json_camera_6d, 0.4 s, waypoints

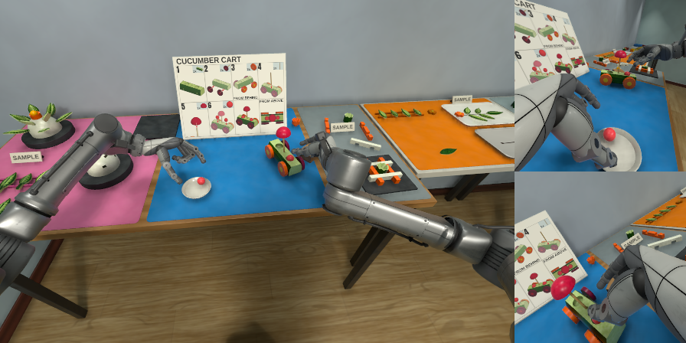R 133 -76 718, -64 0 76, 64 -54 54, 17, tips 15 27 135, 17 74 136, 7 47 80, -11 44 71. L -204 -8 709, 61 75 26, -63 66 -41, 54, tips 11 -2 134, 16 -96 135, 7 -47 80, -11 -43 71. Base. Camera 556, 0 -71 -71
{"right": {"position": [0.133, -0.076, 0.718], "rotation": [-0.415, -0.842, -0.345, 0.642, -0.540, 0.544], "gripper": 0.017, "thumb": [0.015, 0.027, 0.135], "index": [0.017, 0.074, 0.136], "middle": [0.007, 0.047, 0.080], "ring": [-0.011, 0.044, 0.071]}, "left": {"position": [-0.204, -0.008, 0.709], "rotation": [0.479, -0.091, -0.873, -0.631, 0.655, -0.414], "gripper": 0.054, "thumb": [0.011, -0.002, 0.134], "index": [0.016, -0.096, 0.135], "middle": [0.007, -0.047, 0.080], "ring": [-0.011, -0.043, 0.071]}, "base": [0.000, 0.000, 0.000]}

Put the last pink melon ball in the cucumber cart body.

{"right": {"position": [0.170, -0.107, 0.682], "rotation": [-0.416, -0.842, -0.344, 0.641, -0.540, 0.545], "gripper": 0.017, "thumb": [0.014, 0.027, 0.135], "index": [0.016, 0.075, 0.136], "middle": [0.007, 0.047, 0.080], "ring": [-0.011, 0.044, 0.071]}, "left": {"position": [-0.199, -0.006, 0.713], "rotation": [0.481, -0.089, -0.872, -0.629, 0.658, -0.414], "gripper": 0.033, "thumb": [0.013, -0.016, 0.134], "index": [0.016, -0.078, 0.135], "middle": [0.007, -0.047, 0.080], "ring": [-0.011, -0.044, 0.071]}, "base": [0.000, 0.000, 0.000]}
